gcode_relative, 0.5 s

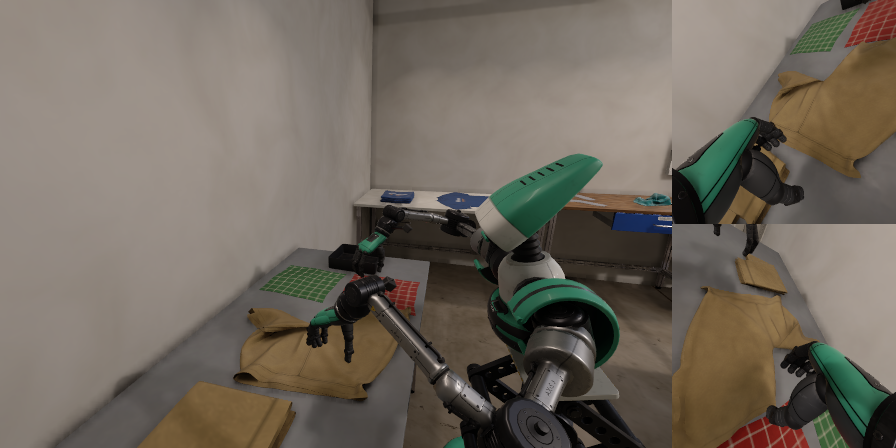R 506 -197 183, 0 1 -100, 77 64 1, 60, tips 15 9 124, 21 84 125, 4 84 125, -12 85 122, -28 87 109. L 545 229 174, 1 1 -100, -82 58 0, 71, tips 15 -4 125, 21 -89 126, 4 -90 125, -12 -90 121, -28 -91 108. Base. Camera 399 884 681, 20 -94 -29, -98 -20 -1

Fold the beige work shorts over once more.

T1 G91 G1 X0.0 Y0.0 Z0.0 A0.0 B0.0 C0.0 S59.8
T2 G91 G1 X0.0 Y0.0 Z0.0 A0.0 B0.0 C0.0 S71.1
M100 (base) 60.4 0.0 0.0
